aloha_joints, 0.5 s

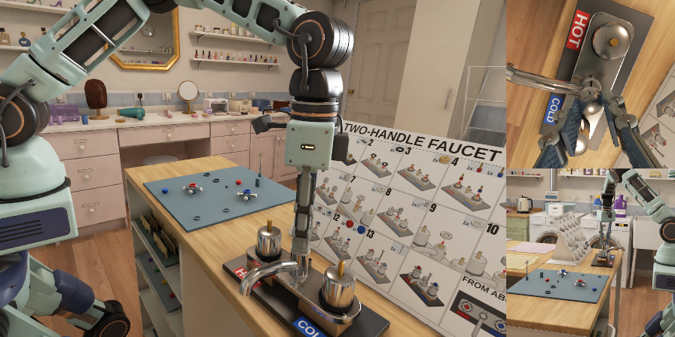R joints 13 44 -53 89 38 65 156, 393 -402 124, 0 -1 -100, 77 64 0, 28. Torso joints 324. Base. Camera 90 -685 362, 55 77 -31, 82 -57 3
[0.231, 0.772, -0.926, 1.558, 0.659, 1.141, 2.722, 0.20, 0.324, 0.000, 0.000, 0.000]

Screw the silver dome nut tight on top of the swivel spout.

[0.236, 0.763, -0.910, 1.560, 0.647, 1.136, 2.668, 0.29, 0.324, 0.000, 0.000, 0.000]
